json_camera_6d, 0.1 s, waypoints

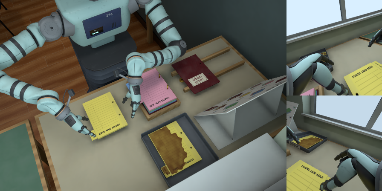R -224 133 1024, 49 28 82, 46 72 -52, 50, tips 12 -3 104, 13 82 105, 5 36 62. L -65 57 1067, -40 70 60, -48 -71 51, 50, tips 13 4 105, 12 -82 106, 5 -37 62. Base. Camera 1809, -5 -56 -83
{"right": {"position": [-0.224, 0.133, 1.024], "rotation": [0.740, -0.635, -0.223, 0.460, 0.719, -0.521], "gripper": 0.050, "thumb": [0.012, -0.003, 0.104], "index": [0.013, 0.082, 0.105], "middle": [0.005, 0.036, 0.062]}, "left": {"position": [-0.065, 0.057, 1.067], "rotation": [-0.780, 0.085, -0.620, -0.483, -0.712, 0.510], "gripper": 0.050, "thumb": [0.013, 0.004, 0.105], "index": [0.012, -0.082, 0.106], "middle": [0.005, -0.037, 0.062]}, "base": [0.000, 0.000, 0.000]}

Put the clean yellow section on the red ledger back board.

{"right": {"position": [-0.223, 0.133, 1.023], "rotation": [0.739, -0.635, -0.224, 0.460, 0.719, -0.521], "gripper": 0.050, "thumb": [0.012, -0.003, 0.104], "index": [0.013, 0.082, 0.105], "middle": [0.005, 0.036, 0.062]}, "left": {"position": [-0.065, 0.058, 1.067], "rotation": [-0.785, 0.089, -0.613, -0.482, -0.709, 0.515], "gripper": 0.051, "thumb": [0.012, 0.004, 0.105], "index": [0.013, -0.081, 0.105], "middle": [0.005, -0.037, 0.062]}, "base": [-0.038, -0.003, -0.002]}
